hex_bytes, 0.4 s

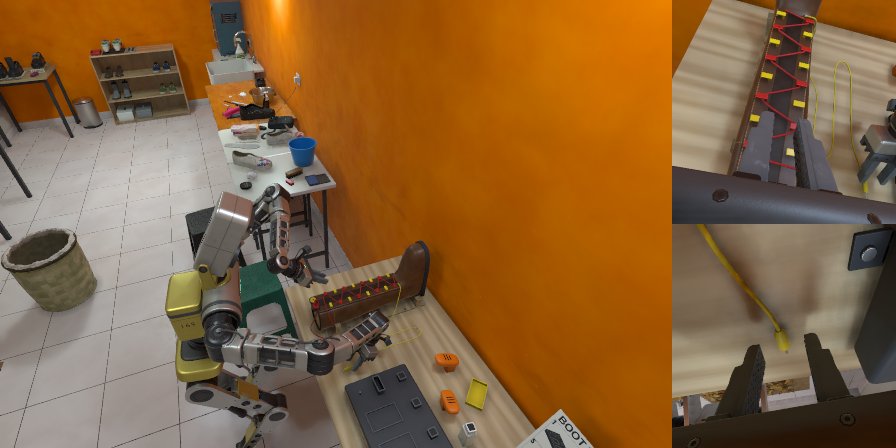R 41 1251 770, -44 87 -21, 43 0 -90, 36. L -63 1020 978, 72 64 27, 36 0 -93, 19. Base. Camera 1286, -1 61 79, 100 1 0

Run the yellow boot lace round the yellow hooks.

8078068E18037E77FEACE800800800800800800D3C800800800
